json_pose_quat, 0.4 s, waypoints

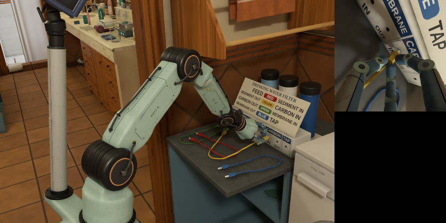R 685 -39 771, 73 -20 -65, 8 -92 37, 10, tips 0 -13 150, 16 9 146, -6 5 145. Base. Camera -432 -716 1487, 60 69 -41, 73 -68 -7
{"arm": {"position": [0.685, -0.039, 0.771], "rotation": [0.160, 0.903, 0.112, 0.384], "gripper": 0.010, "thumb": [0.000, -0.013, 0.150], "index": [0.016, 0.009, 0.146], "middle": [-0.006, 0.005, 0.145]}, "base": [0.000, 0.000, 0.000]}

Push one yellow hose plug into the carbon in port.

{"arm": {"position": [0.691, -0.040, 0.773], "rotation": [0.153, 0.908, 0.114, 0.374], "gripper": 0.013, "thumb": [0.000, -0.008, 0.148], "middle": [-0.016, 0.006, 0.150]}, "base": [-0.001, 0.000, 0.000]}
